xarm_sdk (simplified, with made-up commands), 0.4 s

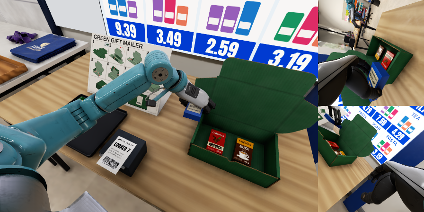R 478 -339 145, 31 14 -94, 85 40 34, 42, tips 15 18 124, 21 75 126, 4 75 125. L 553 156 158, 49 9 -87, -17 98 0, 53, tips 15 -13 124, 21 -81 125, 4 -81 126. Base. Head 34 45. Camera 166 46 542, 59 40 -70, 56 -83 0
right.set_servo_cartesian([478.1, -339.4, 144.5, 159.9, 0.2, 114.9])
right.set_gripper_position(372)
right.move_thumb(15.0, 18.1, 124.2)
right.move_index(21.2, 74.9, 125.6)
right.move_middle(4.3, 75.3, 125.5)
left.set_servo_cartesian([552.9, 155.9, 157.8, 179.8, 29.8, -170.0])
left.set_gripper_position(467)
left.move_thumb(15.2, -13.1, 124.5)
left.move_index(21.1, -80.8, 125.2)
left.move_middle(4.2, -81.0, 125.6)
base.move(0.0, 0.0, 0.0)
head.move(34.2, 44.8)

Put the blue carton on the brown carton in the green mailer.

right.set_servo_cartesian([478.1, -339.4, 144.5, 159.8, 0.1, 114.9])
right.set_gripper_position(370)
right.move_thumb(15.0, 17.7, 124.2)
right.move_index(21.2, 75.2, 125.1)
left.set_servo_cartesian([564.4, 57.8, 148.4, 180.2, 29.8, -171.2])
left.set_gripper_position(334)
left.move_thumb(14.9, -23.1, 123.5)
left.move_index(20.9, -74.9, 124.7)
left.move_middle(4.2, -77.0, 124.1)
